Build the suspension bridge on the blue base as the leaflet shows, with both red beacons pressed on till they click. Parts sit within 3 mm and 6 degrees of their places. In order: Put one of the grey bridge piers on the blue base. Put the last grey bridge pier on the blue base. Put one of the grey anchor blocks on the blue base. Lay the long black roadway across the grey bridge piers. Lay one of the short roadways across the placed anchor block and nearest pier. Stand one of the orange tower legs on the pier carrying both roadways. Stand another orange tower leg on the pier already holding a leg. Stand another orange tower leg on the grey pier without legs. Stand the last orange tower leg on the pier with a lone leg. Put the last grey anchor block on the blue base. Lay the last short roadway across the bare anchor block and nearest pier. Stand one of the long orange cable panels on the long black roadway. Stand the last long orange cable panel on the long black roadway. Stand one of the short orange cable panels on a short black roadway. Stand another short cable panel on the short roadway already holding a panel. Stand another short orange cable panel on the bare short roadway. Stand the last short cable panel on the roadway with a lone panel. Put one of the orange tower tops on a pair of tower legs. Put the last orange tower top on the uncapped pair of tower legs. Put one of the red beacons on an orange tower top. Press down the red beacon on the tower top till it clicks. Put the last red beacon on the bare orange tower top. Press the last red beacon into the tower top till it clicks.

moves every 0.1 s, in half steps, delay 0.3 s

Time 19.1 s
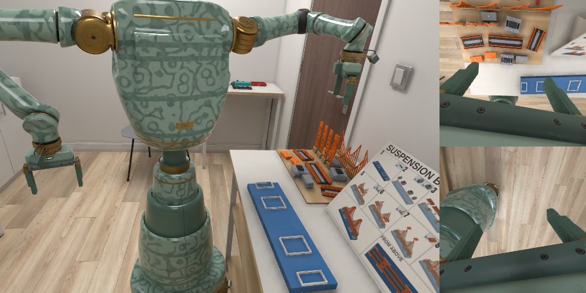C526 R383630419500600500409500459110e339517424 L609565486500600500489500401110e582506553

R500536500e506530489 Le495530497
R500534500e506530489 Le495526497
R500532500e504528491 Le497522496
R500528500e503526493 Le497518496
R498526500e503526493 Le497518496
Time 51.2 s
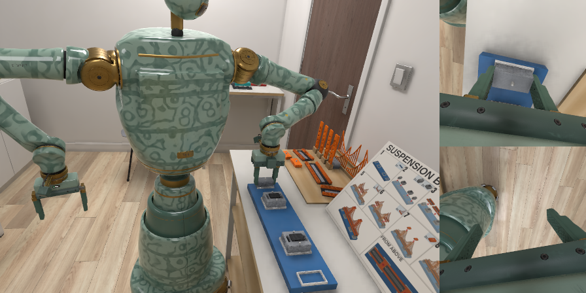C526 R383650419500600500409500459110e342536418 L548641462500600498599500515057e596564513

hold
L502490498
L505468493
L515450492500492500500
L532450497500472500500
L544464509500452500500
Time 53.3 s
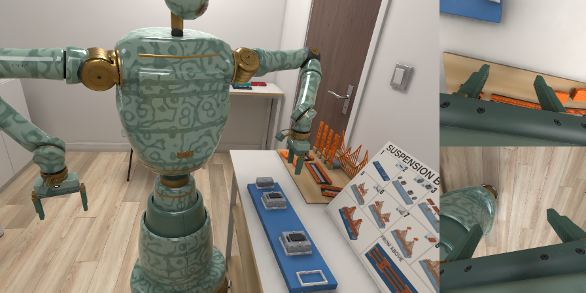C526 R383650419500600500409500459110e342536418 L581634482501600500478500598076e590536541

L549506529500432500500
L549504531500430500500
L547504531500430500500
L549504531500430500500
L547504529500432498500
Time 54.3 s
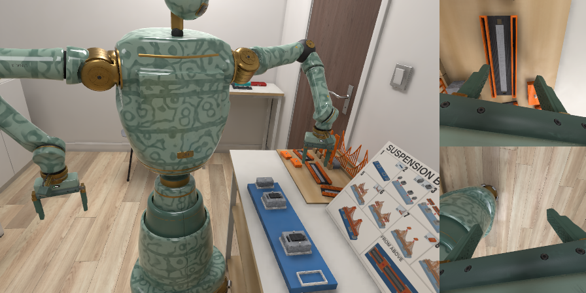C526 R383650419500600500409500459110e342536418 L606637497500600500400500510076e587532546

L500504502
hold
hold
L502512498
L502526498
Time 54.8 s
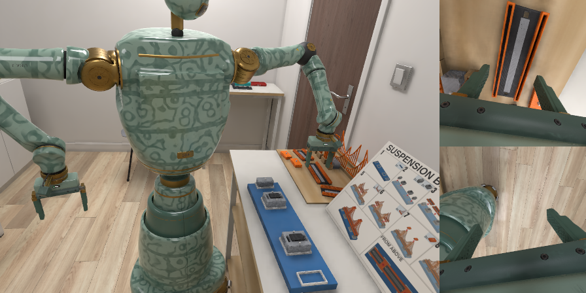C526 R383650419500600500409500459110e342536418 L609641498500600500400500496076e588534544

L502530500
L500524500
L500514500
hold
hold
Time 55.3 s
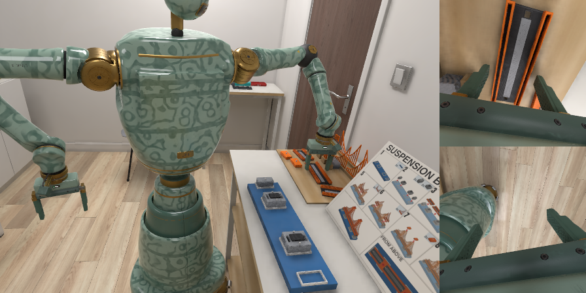C526 R383650419500600500409500459110e342536418 L609646498500600500400500497076e589537542

L498498500500500500479
hold
hold
hold
L500496502
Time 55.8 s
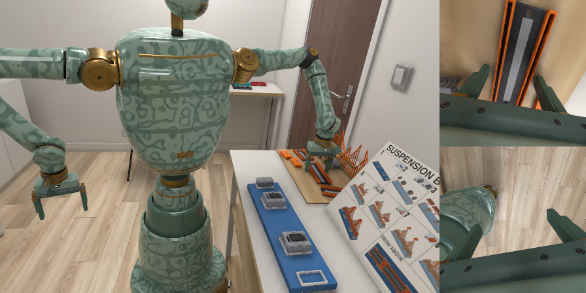C526 R383650419500600500409500459110e342536418 L609647498500600500400500497057e590537541

L500480502500500500497
L500460500
L500442498
L500434500
L500442500
L500458500
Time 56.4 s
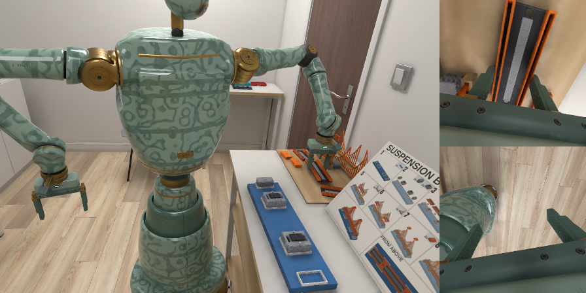C526 R383650419500600500409500459110e342536418 L609640498500600500400500497058e588533544

L500478500
hold
hold
hold
L487498482e504510497
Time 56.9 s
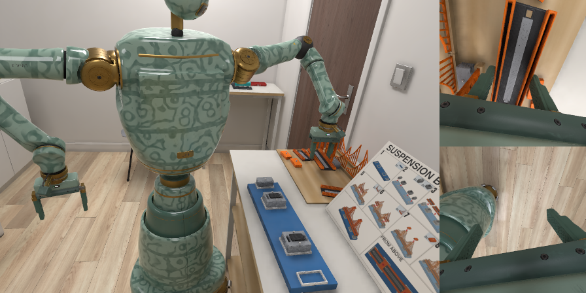C526 R383650419500600500409500459110e342536418 L609631498500600500400500497058e585528547

L474498462500498500500e509516492
L460498440
L449498423500498500500
L441496410500496500500
L438496407
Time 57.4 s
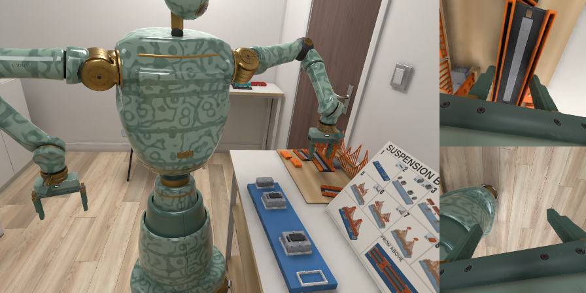C526 R383650419500600500409500459110e342536418 L604631491500600500400500496058e586531546

L436498405498496500500
L436498405498496500500
L436496407500496500500
L438496407500496500500
L438498405500496500500
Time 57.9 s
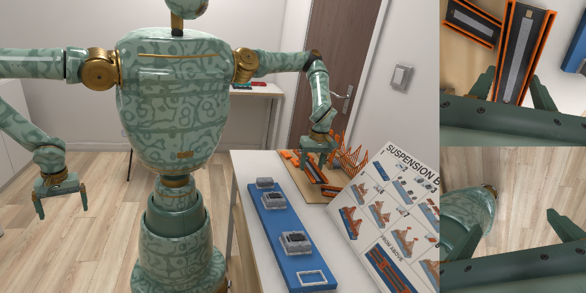C526 R383650419500600500409500459110e342536418 L589630467500600500400500493058e594543532

L438496407500496502500e511554403
L437496409500496500500e504548398
L438496407498496500500
L438498407498496500500
L439496409500496500500
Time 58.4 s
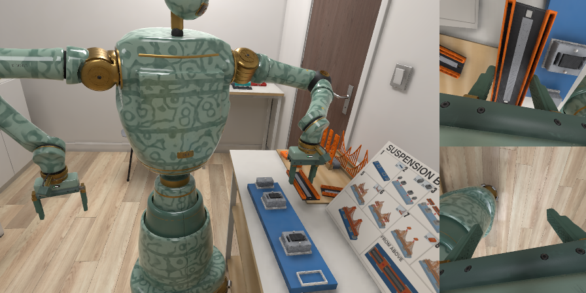C526 R383650419500600500409500459110e342536418 L572629443500600501401500489058e598559509

L442498414500496500500
L447500423
L463512449498498500500
L481522473
L494518491
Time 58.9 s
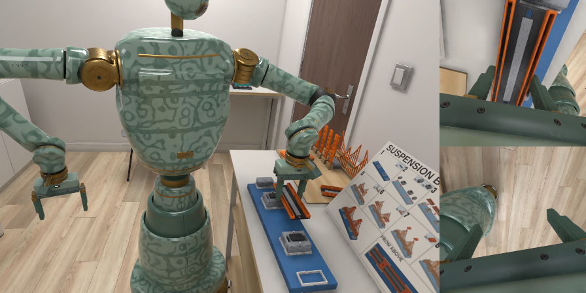C526 R383650419500600500409500459110e342536418 L556629418500600501401500486058e593567483

hold
hold
hold
hold
L500500502
L500504500
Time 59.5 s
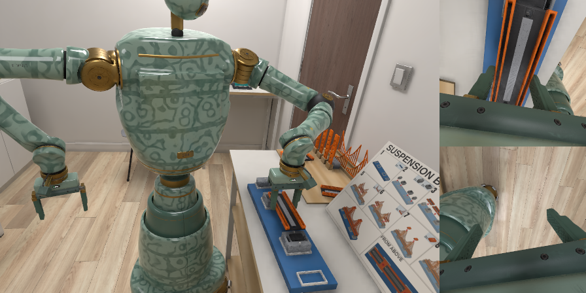C526 R383650419500600500409500459110e342536418 L555632416500600500401500485058e591570479

L502506498
L502508498
L500508500
L500508502
L500506502
L500506502
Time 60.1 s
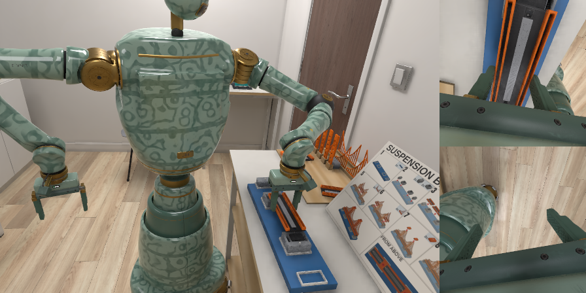C526 R383650419500600500409500459110e342536418 L555634416500600501401500485058e590571479

L500506500
L500506500
L498504500
hold
hold
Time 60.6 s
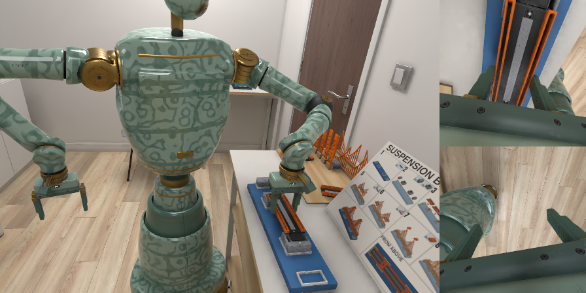C526 R383650419500600500409500459110e342536418 L555636416500600501401500485058e590572479

L500498500
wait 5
L500500502500500500511
hold
hold
hold
L500486502
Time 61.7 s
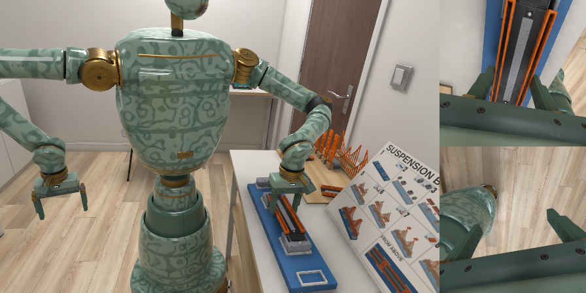C526 R383650419500600500409500459110e342536418 L555636416500600501401500485069e590572479

L501464504
L510456525
L527472565500498500500
L540492597
L546504610500498500500
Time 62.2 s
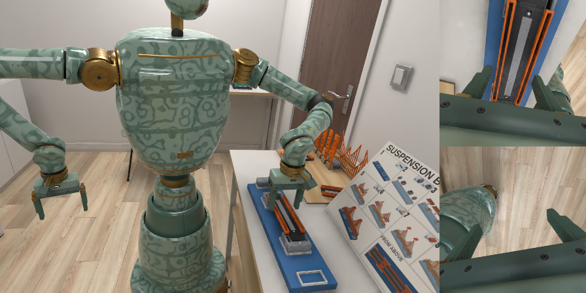C526 R383650419500600500409500459110e342536418 L556630418500600500401500485069e592568481

L547508614500498500507
L547508614
L546508612502498500500
L549508614
L547508614500498500500
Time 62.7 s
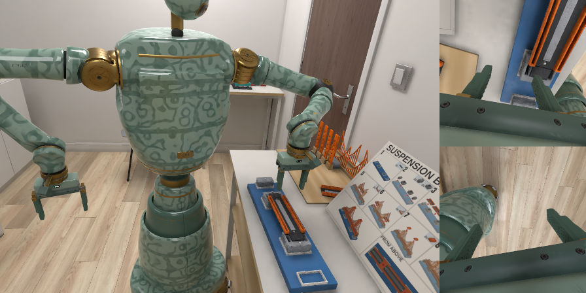C526 R383650419500600500409500459110e342536418 L568631448500600500401500483076e598560509

L547508614500498500500
L549508614
L548508612502498500500
L549508614502496500500
L547506614500496500500e456436556
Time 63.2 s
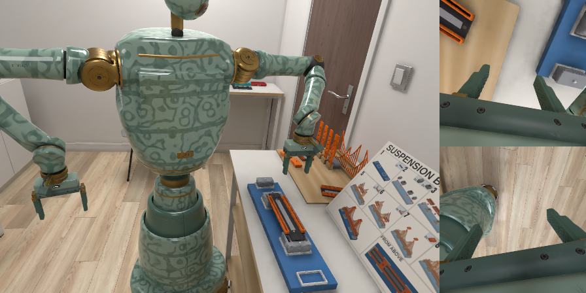C526 R383650419500600500409500459110e342536418 L579633475500600500402500482076e593541536

L547506614e456444552
L546508612500498500500e460454541
L546508612e464460530
L547508614500498500500e469468523
L546506610e473478521
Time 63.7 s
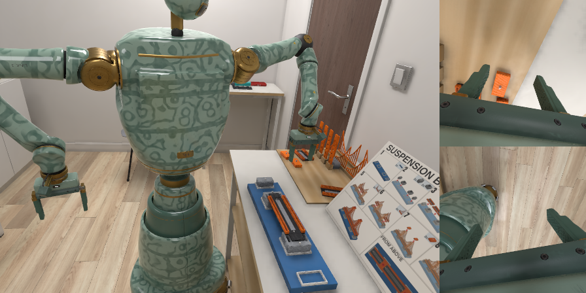C526 R383650419500600500409500459110e342536418 L592635504500600500402500479076e582524550

L545506604502498498500e479490520
L536514583
L523524553
L510526525
L503514508
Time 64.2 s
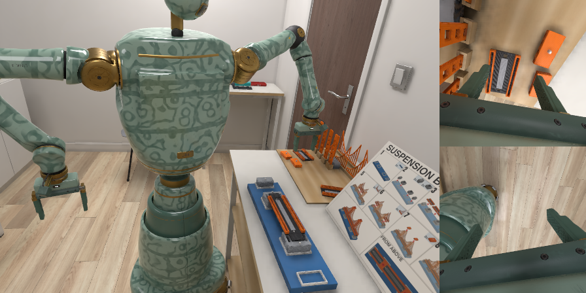C526 R383650419500600500409500459110e342536418 L603638531501600500403500477076e576520555

hold
hold
hold
Le493506509
Le482518525
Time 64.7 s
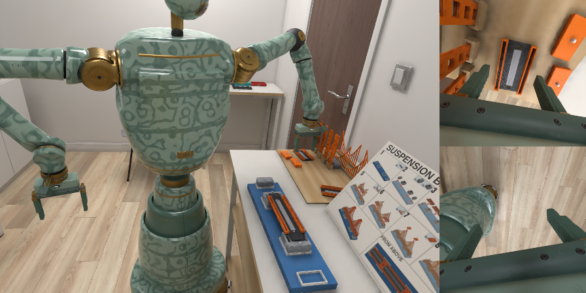C526 R383650419500600500409500459110e342536418 L604641534501600500403501477076e577522555

Le471526537
Le468532540
Le468536538
Le466540538
Le463544536
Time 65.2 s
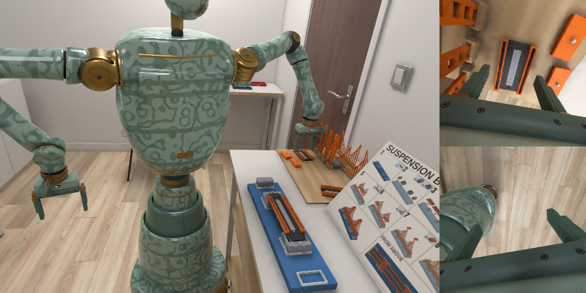C526 R383650419500600500409500459110e342536418 L604641534501600500403501477076e572527561

L498500502e463548532
L498500502500498502500e460552531
Le462558526
Le465552522
hold
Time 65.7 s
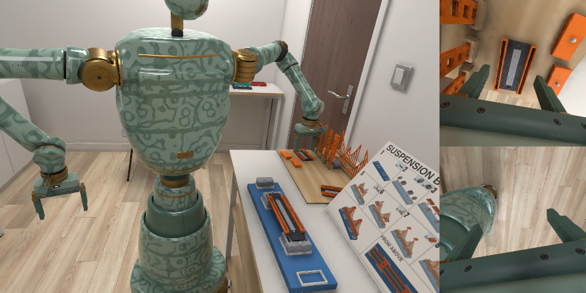C526 R383650419500600500409500459110e342536418 L604641534500600500403500477076e562539570

Le489514506
L500500500
hold
hold
L502512498
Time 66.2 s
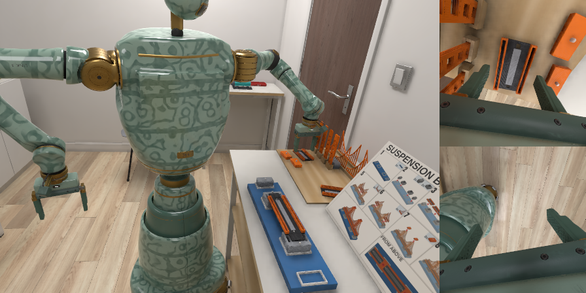C526 R383650419500600500409500459110e342536418 L604641534500600500403500477076e557547573

L503526495
L503530495
L500524498
L500512500
hold
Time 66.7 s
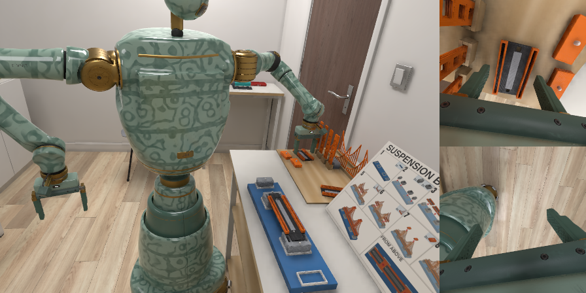C526 R383650419500600500409500459110e342536418 L605645533500600500403500477076e560548572

L500500500
L498500500498502500479
hold
L500500502500500500500
hold
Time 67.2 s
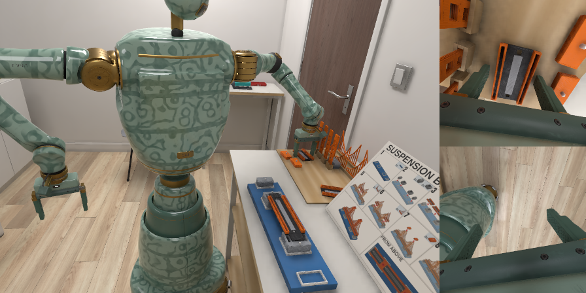C526 R383650419500600500409500459110e342536418 L605647533500600500403500477074e560549571

L500496500
L500480500
L500460500e483484511
L500444500
L500436500
L500442500
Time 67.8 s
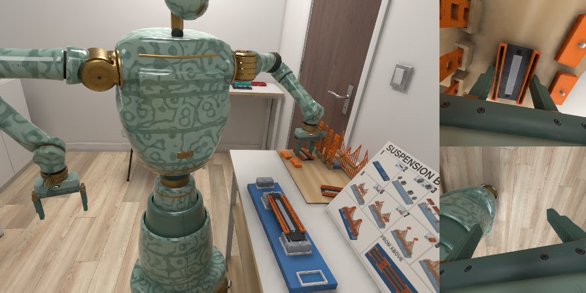C526 R384650419500600500409500459110e342536418 L605643533500600500403500477057e559547572

L500458500
L500478500
Le494504503
hold
hold
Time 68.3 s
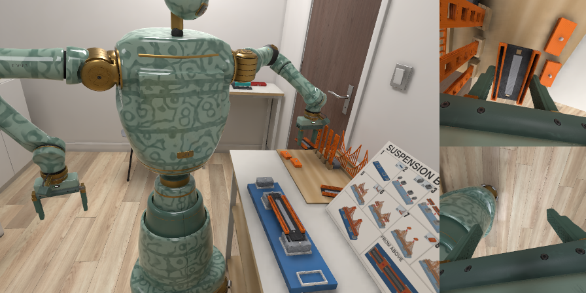C526 R383650419500600500409500459110e342536418 L605631533500600500403500477057e556540574

L487498482
L474498462
L460498438500502500500
L449498423500504500500e522500488
L441496412e532502483
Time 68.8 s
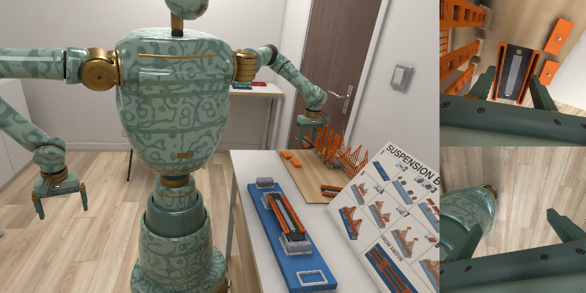C526 R383650419500600500409500459110e342536418 L603631531500600500403500477057e556540574

L438496407498502500500e543504475
L436498405498502500500e553508465
L436498405500504500500e564512455
L436496405e572514444
L438496405500502502500e580514428
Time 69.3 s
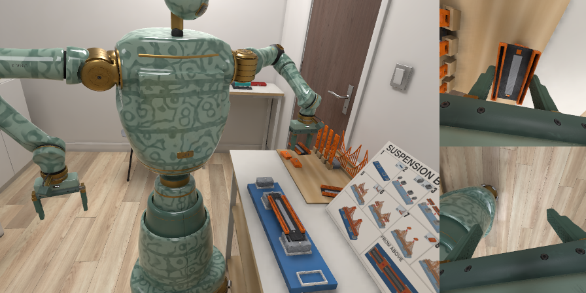C526 R383650419500600500409500459110e342536418 L587630507500600500402500480057e566541568

L438496405498502502500e581516410
L442496404e579520400
L442496402498502500500
L440496402500504500500
L434496407
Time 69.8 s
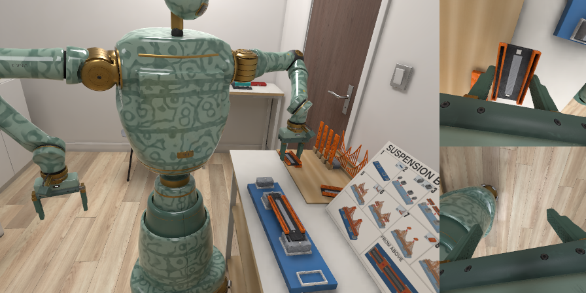C526 R383650419500600500409500459110e342536418 L573629485500600500402500482057e586545547

L431496412500502502500
L436498417498502502500
L443502424e510504373
L463512445498502500500e502504409
L481522471
